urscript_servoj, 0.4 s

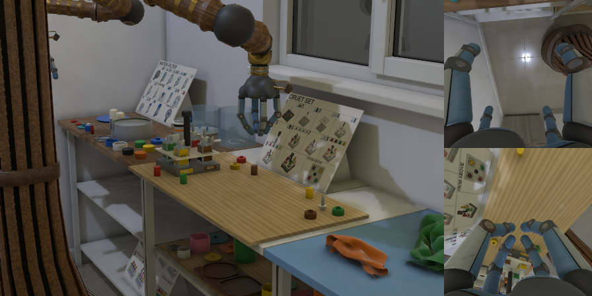R joints 59 70 -107 107 66 -81 -107, 606 -277 209, 0 0 -100, -94 34 0, 24, tips 0 -22 179, 22 -1 179, 0 22 179, -21 0 179. L joints 21 68 101 130 -66 -97 -21, 111 654 310, 0 0 -100, 66 -75 0, 195, tips 0 110 179, 110 0 179, 0 -110 179, -110 0 179. Torso joints 559. Base. Camera -548 -2062 698, 48 84 -25, 87 -49 0
servoj([1.0322, 1.2243, -1.8601, 1.8736, 1.1472, -1.4127, -1.8721]) # right
rq_move(224) # right
set_thumb([0.000, -0.022, 0.179]) # right
set_index([0.022, -0.001, 0.179]) # right
set_middle([0.000, 0.022, 0.179]) # right
set_ring([-0.021, 0.000, 0.179]) # right
servoj([0.3605, 1.1866, 1.7547, 2.2761, -1.1565, -1.6854, -0.3581]) # left
rq_move(0) # left
set_thumb([0.000, 0.110, 0.179]) # left
set_index([0.110, 0.000, 0.179]) # left
set_middle([0.000, -0.110, 0.179]) # left
set_ring([-0.110, 0.000, 0.179]) # left
set_torso([0.559])
set_base([0.000, 0.000, 0.0000])

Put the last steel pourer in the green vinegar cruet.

servoj([1.1510, 1.2319, -1.8640, 1.7655, 1.1663, -1.3628, -2.0083]) # right
set_thumb([0.000, -0.021, 0.179]) # right
servoj([0.3596, 1.1865, 1.7547, 2.2766, -1.1562, -1.6848, -0.3576]) # left
